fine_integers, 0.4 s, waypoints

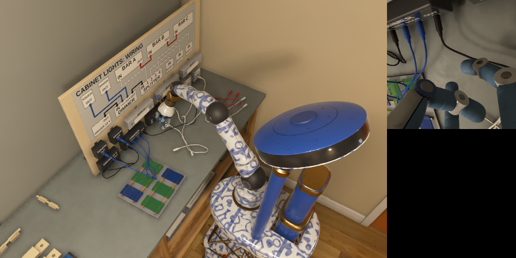R 652 -51 113, 26 38 -89, -62 -64 -45, 31, tips 0 28 103, 18 11 147, -18 11 147. Base. Camera -142 755 1360, 38 -54 -76, -82 -57 0
65171,-5064,11268,-24851,9874,-1476,3077,0,2802,10259,1815,1081,14669,-1800,1083,14655,0,0,0

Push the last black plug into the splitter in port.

64610,-7362,9310,-24874,5078,-1413,3047,0,2792,10265,1771,1061,14634,-1822,1130,14599,15,-2,0
